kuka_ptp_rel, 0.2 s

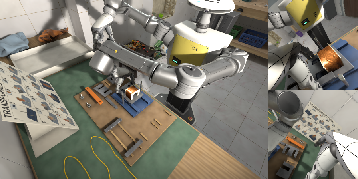R joints 95 85 -57 111 -91 87 -129, 535 -269 247, 0 0 -100, 100 -2 0, 72, tips 9 -9 133, 16 111 135, 7 47 80, -11 43 71. L joints 99 17 -70 70 134 -104 -97, 535 -97 70, -1 4 -100, 100 4 0, 89, tips 10 3 134, 26 -103 136, 7 -103 135, -11 -47 60. Torso joints 562. Base. Camera 844 303 602, -46 -49 -74, -75 66 3

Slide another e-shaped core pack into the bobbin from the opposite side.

R: GRIP(71.2)
L: PTP_REL {A1 -0.55, A2 1.58, A3 0.14, A4 1.93, A5 0.05, A6 0.08, A7 0.29}
L: GRIP(74.5)
